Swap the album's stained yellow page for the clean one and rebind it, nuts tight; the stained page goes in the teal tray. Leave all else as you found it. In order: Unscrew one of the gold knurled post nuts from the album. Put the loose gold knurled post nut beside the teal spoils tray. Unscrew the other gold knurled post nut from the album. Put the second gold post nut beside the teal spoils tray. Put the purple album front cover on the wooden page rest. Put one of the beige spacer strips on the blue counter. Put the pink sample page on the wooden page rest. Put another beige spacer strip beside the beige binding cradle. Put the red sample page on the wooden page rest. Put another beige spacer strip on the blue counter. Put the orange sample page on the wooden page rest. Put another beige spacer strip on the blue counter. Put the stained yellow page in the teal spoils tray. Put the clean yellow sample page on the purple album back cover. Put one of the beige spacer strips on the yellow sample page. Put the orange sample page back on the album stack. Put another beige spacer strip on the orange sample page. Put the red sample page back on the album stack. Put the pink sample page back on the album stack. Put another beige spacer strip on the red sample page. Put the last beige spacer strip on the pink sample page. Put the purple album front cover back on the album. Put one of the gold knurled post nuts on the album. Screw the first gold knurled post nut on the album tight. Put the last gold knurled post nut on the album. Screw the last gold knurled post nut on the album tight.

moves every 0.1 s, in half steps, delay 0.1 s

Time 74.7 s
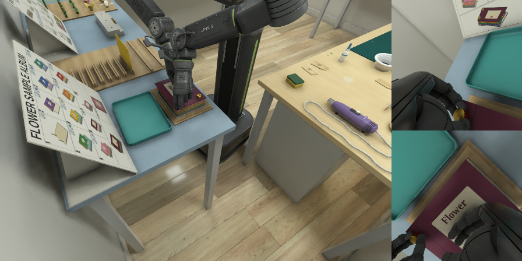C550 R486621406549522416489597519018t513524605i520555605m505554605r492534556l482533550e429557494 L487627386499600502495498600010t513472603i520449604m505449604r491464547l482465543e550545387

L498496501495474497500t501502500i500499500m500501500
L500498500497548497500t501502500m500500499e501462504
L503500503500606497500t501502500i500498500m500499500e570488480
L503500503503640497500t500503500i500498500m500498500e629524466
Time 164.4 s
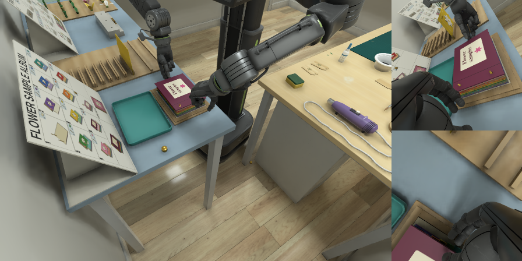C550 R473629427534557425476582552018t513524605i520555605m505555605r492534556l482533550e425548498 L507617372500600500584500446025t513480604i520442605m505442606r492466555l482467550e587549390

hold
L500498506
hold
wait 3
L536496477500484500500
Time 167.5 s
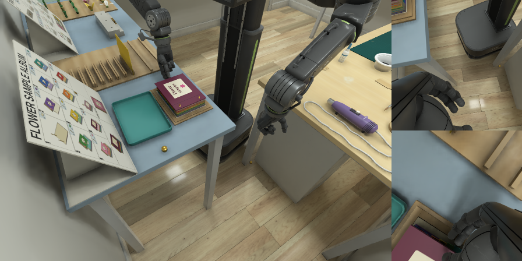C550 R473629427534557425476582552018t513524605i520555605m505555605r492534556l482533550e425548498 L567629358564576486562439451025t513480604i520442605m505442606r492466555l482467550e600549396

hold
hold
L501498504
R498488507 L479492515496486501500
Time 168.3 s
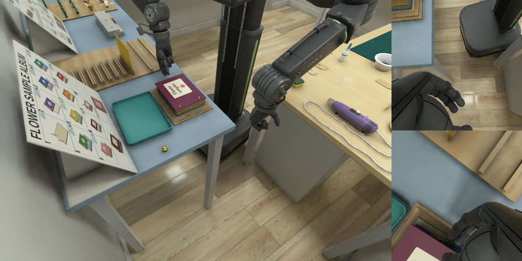C550 R472623429534557425476582552018t513524605i520555605m505555605r492534556l482533550e424545500 L559627364568573494567435465025t513480604i520442605m505442606r492466555l482467550e598549395

R501398528e490430532 L378460573474422519500
R504410523 L377460571471426525500
R505440515 L377460571469428529500
L377460571469434534500
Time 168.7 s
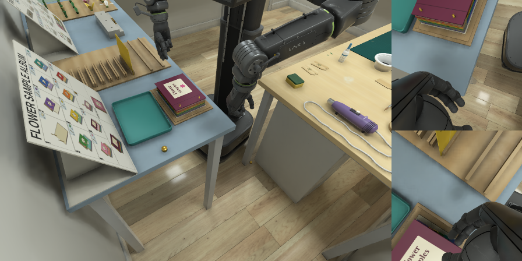C550 R472608433534557425476582552018t513524605i520555605m505555605r492534556l482533550e422535506 L539621375560580509580440506025t513480604i520442605m505442606r492466555l482467550e598548395

L375460569468438540500e477492488
L375462569469442547500e473492486
R500498503 L375460569470446554500
L377462568471450559500
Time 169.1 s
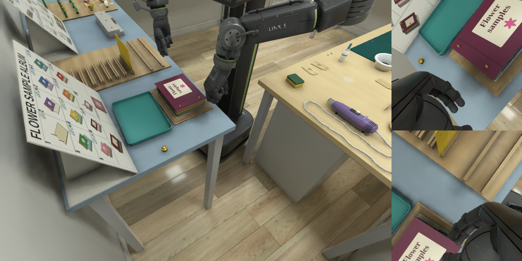C550 R472606433534557425476582552018t513524605i520555605m505555605r492534556l482533550e422532506 L516615386534594510581466547025t513480604i520442605m505442606r492466555l482467550e593547392

L377462568472454563500
L397468558477462556500
L432478540486476539500
hold
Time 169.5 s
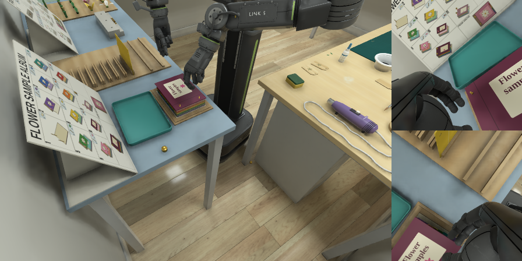C550 R472606434534557425476582552018t513524605i520555605m505555605r492534556l482533550e422532506 L499611394507600501574494567025t513480604i520442605m505442606r492466555l482467550e587548390

hold
hold
hold
L500498503
B496498503
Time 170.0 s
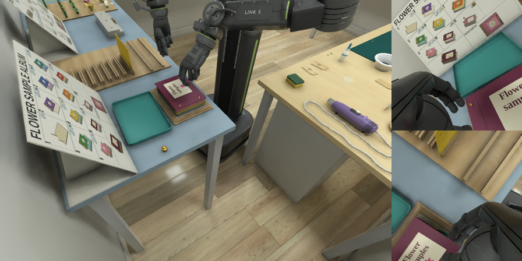C550 R472606434534557425476582552018t513524605i520555605m505555605r492534556l482533550e422532506 L497610396501600500572500569025t513480604i520442605m505442606r492466555l482467550e584549389

B489495510
B480492517
B472488524
B464484530
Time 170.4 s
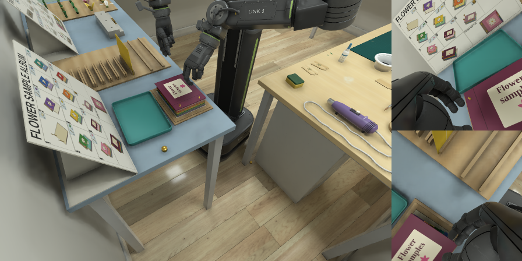C550 R477607437537557427475582551018t513524605i520555605m505555605r492534556l482533550e425532509 L503610400501600500570499571025t513480604i520442605m505442606r492466555l482467550e593549399

B458481536
B452479541
B447476546
B443473550
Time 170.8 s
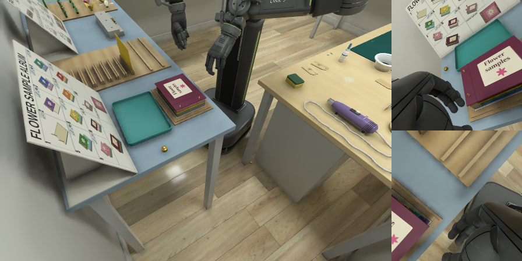C550 R491606448543557430470582549018t513524605i520555605m505555605r492534556l482533550e432532514 L520610413501600500563499578025t513480604i520442605m505442606r492466555l482467550e608549418

B439472553
B437471554
B436470555
B435469556
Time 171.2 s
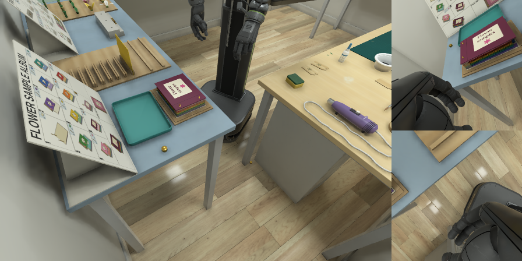C550 R512606468553557438463582543018t513524605i520555605m505555605r492534556l482533550e443532524 L546610438501600500550500586025t513480604i520442605m505442606r492466555l482467550e632549456

B436470556
B438471554
B441472551
B445474548
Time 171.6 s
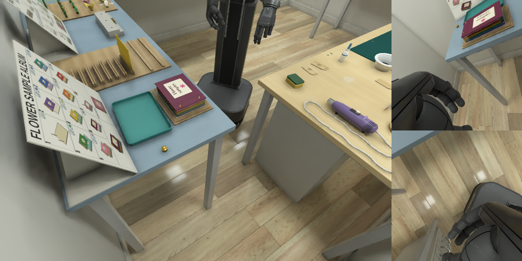C550 R529606492563557447456582537018t513524605i520555605m505555605r492534556l482533550e452532536 L568610469501600500536500593025t513480604i520442605m505442606r492466555l482467550e650549501

B450477544
B455480538
B462483533
B469487527
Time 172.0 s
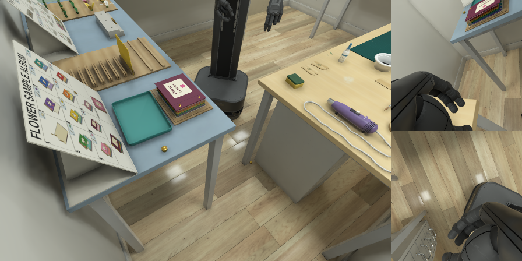C550 R541606514569557456452582530018t513524605i520555605m505555605r492534556l482533550e459533547 L582610495501600500523500597025t513480604i520442605m505442606r492466555l482467550e659549538

B476490520
B484493513
hold
hold
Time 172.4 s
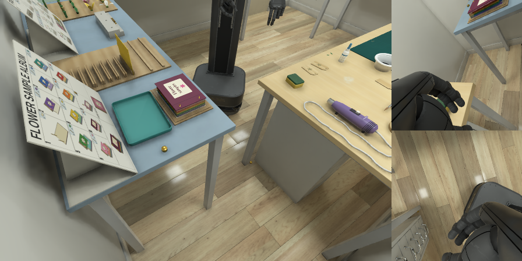C550 R545606525572557461450582527018t513524605i520555605m505555605r492534556l482533550e461533552 L588610509501600500517500599025t513480604i520442605m505442606r492466555l482467550e661549556

hold
hold
hold
hold
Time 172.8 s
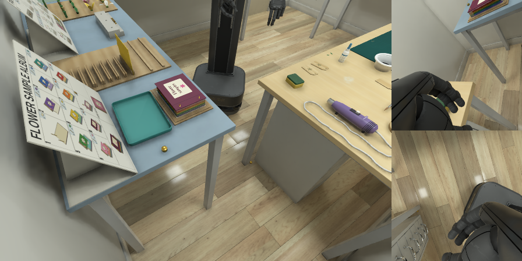C550 R545607524572557461450582527018t513524605i520555605m505555605r492534556l482533550e461533552 L588610508501600501517499599025t513480604i520442605m505442606r492466555l482467550e661549557

hold
hold
hold
R500502503 L500500503
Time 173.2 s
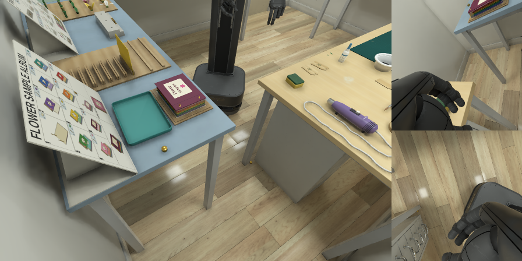C550 R545606525572557461450582527018t513524605i520555605m505555605r492534556l482533550e461532552 L588610509501600500517500599025t513480604i520442605m505442606r492466555l482467550e661549557

R498506504e500508500 L500506503e499508498
R498514504e500516500 L500514503e499516498
R498522501e500526500 L498524501e499526498
R498532501e500534500 L498532501e499534498
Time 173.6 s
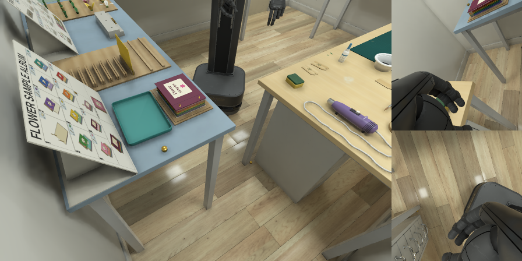C550 R545607525572557461450582527018t513524605i520555605m505555605r492534556l482533550e461533552 L588611509501600500516500599025t513480604i520442605m505442606r492466555l482467550e662550557

R498540501e500544500 L497540503e499542498
R500548503e500550500 L497548503e499550498
R500556503e500558500 L498554504e499556498
R500564503e502564499 L500562503e499560498
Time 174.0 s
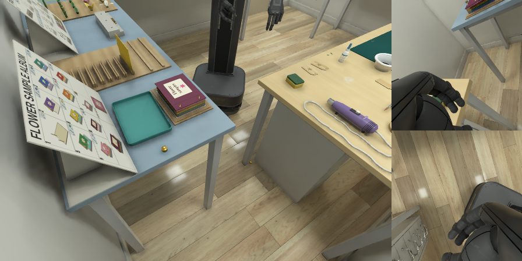C550 R545615525572557461450582527018t513524605i520555605m505555605r492534556l482533550e461542552 L588618509501600500517499599025t513480604i520442605m505442606r492466555l482467550e661558557

R498568501e502568499 L500568503e499564498
R498566501e500566500 L498566501e497564497
R497564503e500564500 L498562501e499564498
R497562503e500564500 L498560501e499562498
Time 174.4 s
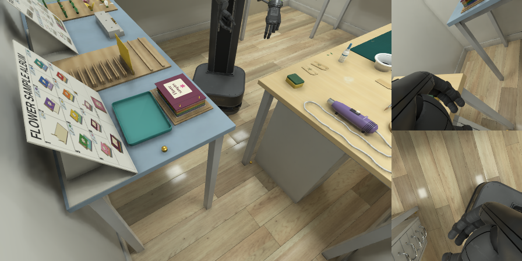C550 R545624524572557461450582527018t513524605i520555605m505555605r492534556l482533550e461550552 L588628509501600500517499599025t513480604i520442605m505442606r492466555l482467550e661566557

R498560504e500562500 L500560503e499560498
R500562503e502564499 L500562503e499562498
R500560503e502562499 L498562501e499562498
R498554501e500556500 L498554501e499558498
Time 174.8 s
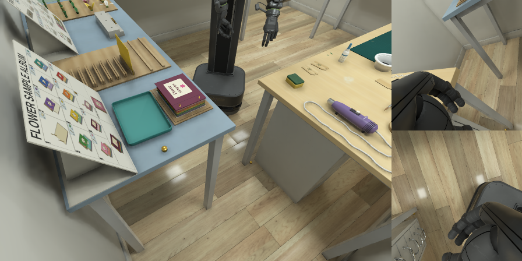C550 R545634525572557461450582527018t513524605i520555605m505555605r492534556l482533550e461560552 L588638509501600500517500599025t513480604i520442605m505442606r492466555l482467550e661576556

R498554501e500556500 L498554501e499556498
R498552501e500556500 L500552503e499554498
R498556501e500558500 L500556503e499556498
R498556501e500558500 L498554501e499558498
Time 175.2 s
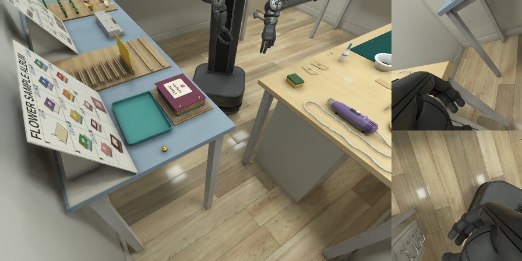C550 R545643525572557461450582527018t513524605i520555605m505555605r492534556l482533550e461569552 L588647509501600500517500599025t513480604i520442605m505442606r492466555l482467550e661585556

R498558501e500560500 L498558501e499560498
R500556503e500560500 L498556501e499558498
R500558503e500560500 L500558503e499560498
R500558503e500560500 L500556503e499560498
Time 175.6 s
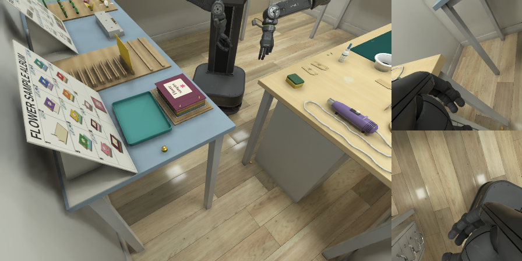C550 R545653525572557461450582527018t513524605i520555605m505555605r492534556l482533550e461578552 L588656509501600500517499599025t513480604i520442605m505442606r492466555l482467550e661594556

R498560501e500562500 L498558501e499562498
R498560501e500562500 L498560501e499562498
R498562501e500562500 L498562501e499562498
R498562501e500564500 L498562501e499562498
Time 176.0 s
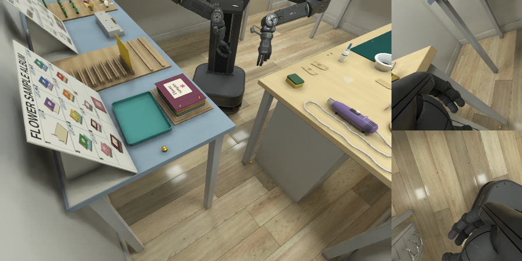C550 R545662525572557461450582527018t513524605i520555605m505555605r492534556l482533550e461588552 L588666509501600500517499599025t513480604i520442605m505442606r492466555l482467550e661604556

R500562503e500564500 L500560503e499562498
R500560503e500564500 L498560501e499562498
R500558503e500562500 L500558503e500562500
R498558501e500560500 L498558501e499562498
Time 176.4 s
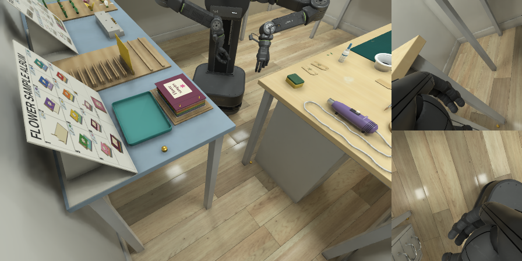C550 R545672525572557461450582527018t513524605i520555605m505555605r492534556l482533550e461598552 L588676509501600500517499599025t513480604i520442605m505442606r492466555l482467550e661614556

R498560501e500562500 L498558501e499560498
R498558501e500560500 L498558501e499560498
R498558501e500560500 L498558501e499560498
R498558501e500560500 L500558503e500560500
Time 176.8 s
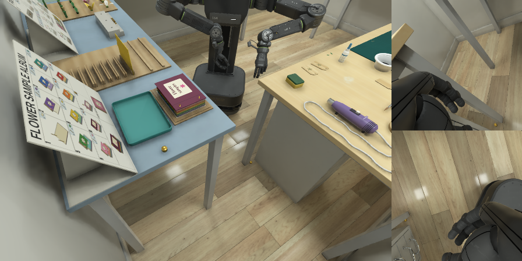C550 R545683525572557461450582527018t513524605i520555605m505555605r492534556l482533550e461610552 L588687509501600500517499599025t513480604i520442605m505442606r492466555l482467550e661626556

R498560501e500562500 L500558503e500560500
R500558503e500562500 L500558503e500560500
R500558503e500562500 L500558500e499560498
R500558503e500562500 L500558500e499560498
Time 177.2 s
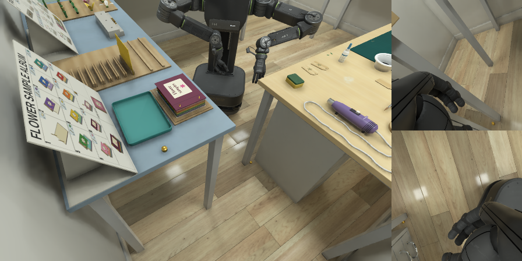C550 R545693525572557461450582527018t513524605i520555605m505555605r492534556l482533550e461620552 L588696509501600500517500599025t513480604i520442605m505442606r492466555l482467550e661636556

R498556501e500560500 L500556500e499560498
R498552501e500556500 L498550501e500558500
R498544501e498548501 L498544501e500552500
R498536501e498540501 L498534501e500542500
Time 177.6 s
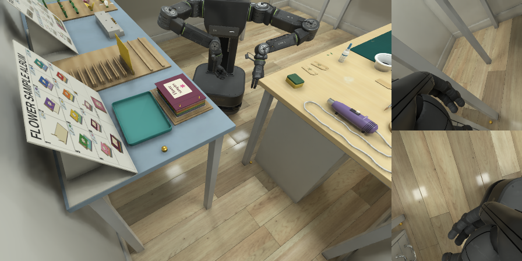C550 R545702525572557461450582527018t513524605i520555605m505555605r492534556l482533550e461628552 L588705509501600500517499599025t513480604i520442605m505442606r492466555l482467550e661645557

R498526501e500530500 L498526501e500532497
R500516500e500520500 L500516503
hold
hold
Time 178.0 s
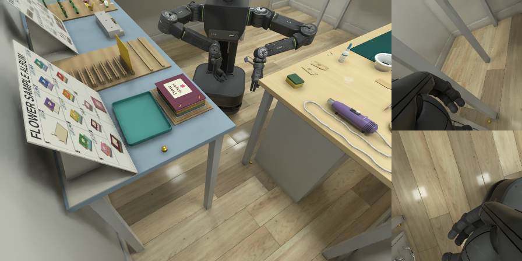C550 R545706525572557461450582527018t513524605i520555605m505555605r492534556l482533550e461632552 L588709509501600500517500599025t513480604i520442605m505442606r492466555l482467550e662649557

R500502503
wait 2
L498500501
hold
R498502501 L498502501
R498508501e500510500 L500510500e499510498
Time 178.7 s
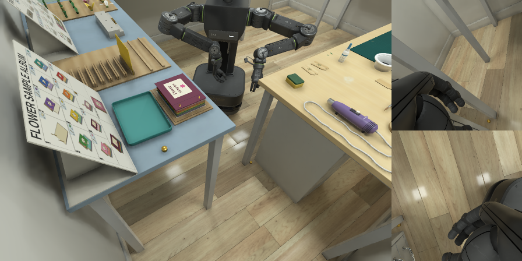C550 R545706525572557461450582527018t513524605i520555605m505555605r492534556l482533550e461632552 L588710509501600500517500599025t513480604i520442605m505442606r492466555l482467550e662649557

R498518501e500520500 L500520500e499520498
R500530500e500534500 L500530500e499532498
R500542500e500544500 L498540501e499542498
R500552500e502554499 L498550501e499550498
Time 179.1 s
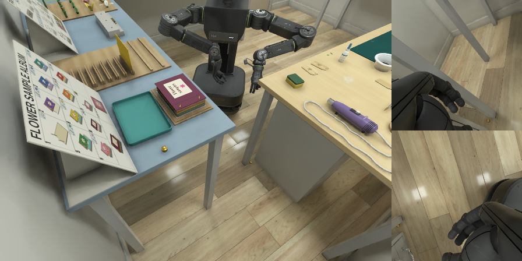C550 R545710525572557461450582527018t513524605i520555605m505555605r492534556l482533550e461635552 L588713509501600500517499599025t513480604i520442605m505442606r492466555l482467550e661652557

R498562501e502560499 L498560501e497556497
R500566503e502562499 L498564501e497560497
R500564503e502564499 L498564501e499562498
R498560501e500560500 L501560502e500560500
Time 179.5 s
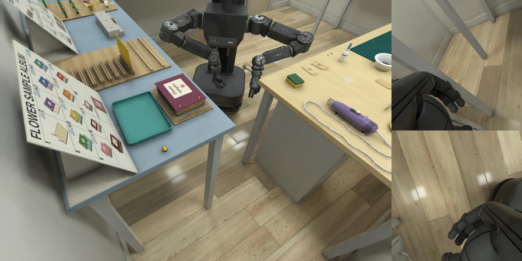C550 R545719525572557461450582527018t513524605i520555605m505555605r492534556l482533550e461644552 L587723509501600500517499599025t513480604i520442605m505442606r492466555l482467550e661660556

R498560501e500562500 L501560502e500560500
R498560501e500562500 L501560502e500560500
R500560500e500562500 L498560501e499562498
R500558500e500562500 L498558501e499562498
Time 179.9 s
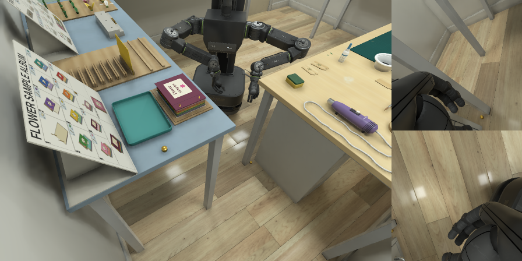C550 R545729525572557461450582527018t513524605i520555605m505555605r492534556l482533550e461654552 L588733509501600500517499599025t513480604i520442605m505442606r492466555l482467550e661670556

R500558500e500562500 L498558501e499562498
R498560501e500562500 L498560501e499562498
R498560501e500562500 L500560500e499562498
R500562503e500562500 L500560500e499562498
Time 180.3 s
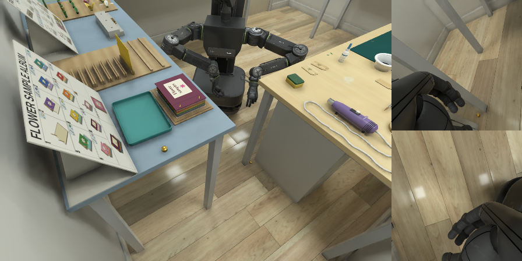C550 R545739525572557461450582527018t513524605i520555605m505555605r492534556l482533550e461663552 L588743509501600500517499599025t513480604i520442605m505442606r492466555l482467550e661680556

R500560503e500562500 L500560500e500562500
R500560503e500562500 L498560501e500562500
R500558500e500562500 L498558501e499560498
R500558500e500562500 L498558501e500560500
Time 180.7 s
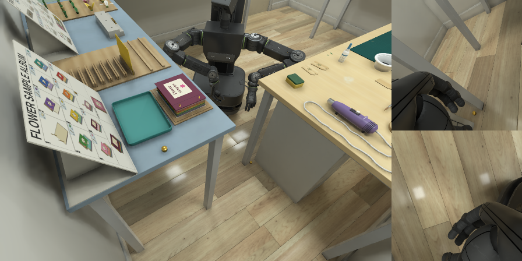C550 R545749525572557461450582527018t513524605i520555605m505555605r492534556l482533550e461673552 L588752509501600500517500599025t513480604i520442605m505442606r492466555l482467550e661689556

R500558500e500560500 L501556502e500558500
R498558501e500560500 L501558502e500560500
R498558501e500560500 L500558500e500560500
R498558501e500558500 L498556501e499558498
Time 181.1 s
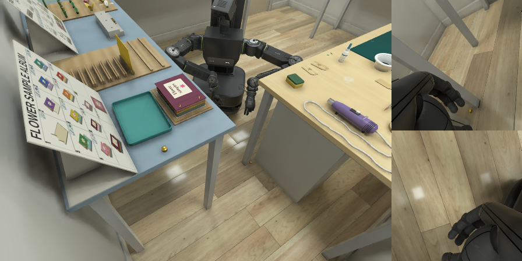C550 R545760525572557461450582527018t513524605i520555605m505555605r492534556l482533550e461685552 L588763509501600500517499599025t513480604i520442605m505442606r492466555l482467550e661701556

R500558500e500558500 L498556501e499558498
R500558500e500560500 L498556501e500558500
R500556500e500560500 L500556500e500558500
R498550501e498556501 L500552500e500556500
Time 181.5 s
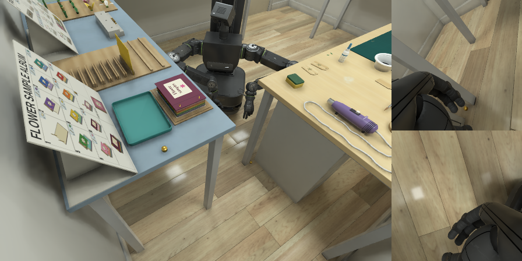C550 R545768525572557461450582527018t513524605i520555605m505555605r492534556l482533550e461692552 L587771509501600500517500599025t513480604i520442605m505442606r492466555l482467550e661708556

R498544501e498550501 L500544500e501552502
R498532501e498538501 L500532500e502544499
R500522500e498526501 L498522501
hold
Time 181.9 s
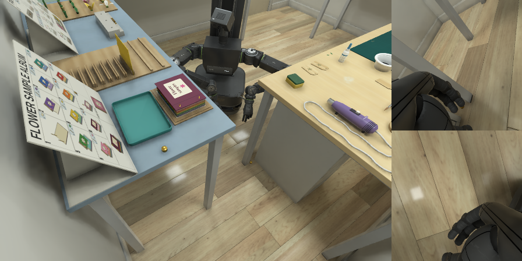C550 R545775525572557461450582527018t513524605i520555605m505555605r492534556l482533550e461700552 L588778509501600500517500599025t513480604i520442605m505442606r492466555l482467550e661717557

hold
L500500500
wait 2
Lt502499500i500498500
Lt519490499i501487501m500492502r500501503
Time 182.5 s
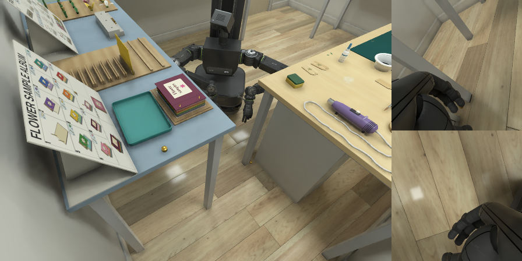C550 R545776525572557461450582527018t513524605i520555605m505555605r492534556l482533550e461702552 L588779509501600500517500599025t513480604i520442605m505442606r492466555l482467550e661719557

Lt538474490i502461494m500470502r499496523l500500510
Lt540459477i502451485m499446492r495466544l495488531
Lt522451465i501458479m499447483r494421529l487453534
Lt497456467i500476482m499463479r495419501l482435513
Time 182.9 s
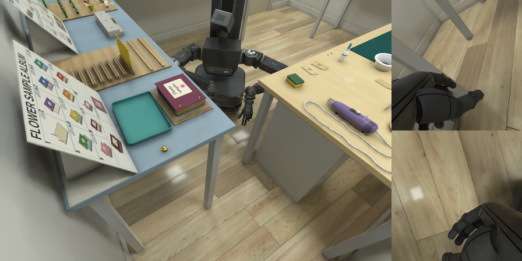C550 R545776525572557461450582527018t513524605i520555605m505555605r492534556l482533550e461702552 L588779509501600500517499599038t556449590i522397597m505399605r489450594l481463573e661719557

Lt490473479i500488489r498452485l489445491
Lt494489491i500495494m499492492l495473484
Lt494496499r500494494l501491492
L499504496498494507500t496498500l501497496
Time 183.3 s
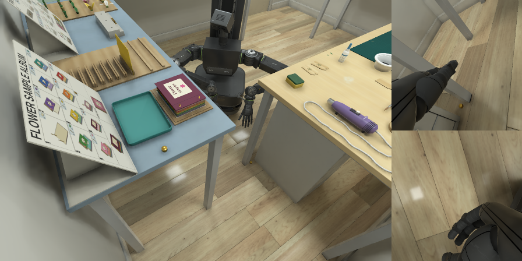C550 R545776525572557461450582527018t513524605i520555605m505555605r492534556l482533550e461702552 L588779509501600500517500599025t551414562i522380582m504373586r485383587l465399574e661719557

L497518484495476528500m500499500r500496496
L494532471489458549500
L493542461488446563500t501500500
L492546460486442570500
